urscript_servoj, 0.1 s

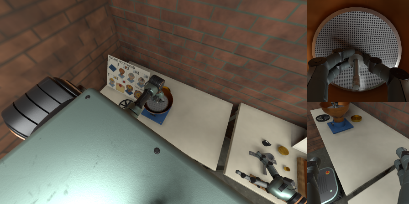R joints -23 54 88 125 -60 -16, 388 -342 278, 36 81 -47, 92 -39 3, 126, tips 0 -75 146, 12 74 147, -12 74 147. L joints 5 4 91 4 -90 100, 470 262 175, 10 0 -100, 17 -99 2, 14, tips 0 15 145, 12 -13 146, -12 -18 146. Torso joints 933. Base. Camera 106 37 916, 39 29 -87, 59 -81 0
servoj([-0.4025, 0.9362, 1.5306, 2.1810, -1.0538, -0.2774]) # right
rq_move(0) # right
set_thumb([0.000, -0.075, 0.146]) # right
set_index([0.012, 0.074, 0.147]) # right
set_middle([-0.012, 0.074, 0.147]) # right
servoj([0.0882, 0.0740, 1.5848, 0.0761, -1.5724, 1.7399]) # left
rq_move(227) # left
set_thumb([0.000, 0.015, 0.145]) # left
set_index([0.012, -0.013, 0.146]) # left
set_middle([-0.012, -0.018, 0.146]) # left
set_torso([0.933])
set_base([0.000, 0.000, 0.0000])

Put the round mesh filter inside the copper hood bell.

servoj([0.0879, 0.0692, 1.5767, 0.0711, -1.5629, 1.7392]) # left
rq_move(255) # left
set_thumb([0.000, -0.005, 0.135]) # left
set_index([0.012, -0.002, 0.142]) # left
set_middle([-0.012, 0.004, 0.137]) # left
